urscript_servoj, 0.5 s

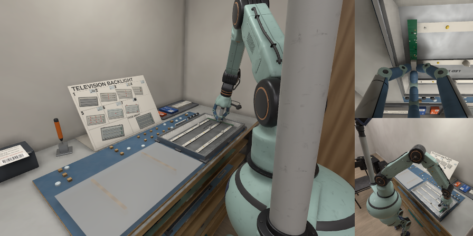R joints 53 42 98 26 31 -132, 343 -427 39, 18 -2 -98, 53 85 8, 7, tips 0 -15 147, 12 7 147, -5 3 142. Torso joints 287. Base. Camera -83 498 440, 58 -73 -37, -78 -62 1
servoj([0.9203, 0.7323, 1.7122, 0.4564, 0.5360, -2.3038])
rq_move(242)
set_thumb([0.000, -0.015, 0.147])
set_index([0.012, 0.007, 0.147])
set_middle([-0.005, 0.003, 0.142])
set_torso([0.287])
set_base([0.000, 0.000, 0.0000])

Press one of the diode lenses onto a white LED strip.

servoj([0.9236, 0.6990, 1.7159, 0.4319, 0.5648, -2.2783])
rq_move(210)
set_thumb([0.000, -0.021, 0.147])
set_index([0.017, 0.010, 0.146])
set_middle([-0.018, 0.010, 0.146])
set_base([0.000, 0.000, 0.0001])
